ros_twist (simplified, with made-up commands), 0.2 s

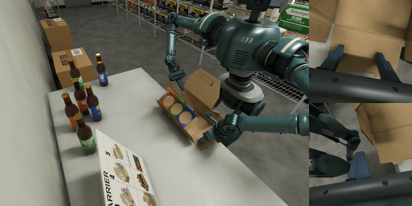R 220 -194 838, 0 77 -64, 100 0 -1, 0. L 352 172 817, 0 -43 -90, -100 0 0, 69. Base. Camera 855 501 1507, -39 -65 -65, -86 51 1

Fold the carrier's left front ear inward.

right_twist: {linear: {x: 0.045, y: 0.099, z: -0.021}, angular: {x: 0.00, y: 0.00, z: 0.00}}
right_gripper: {position: 0.000}
left_twist: {linear: {x: 0.000, y: 0.000, z: -0.003}, angular: {x: 0.00, y: 0.00, z: 0.00}}
left_gripper: {position: 0.069}
cmd_vel: {linear: {x: 0.000, y: 0.000}, angular: {z: 0.00}}
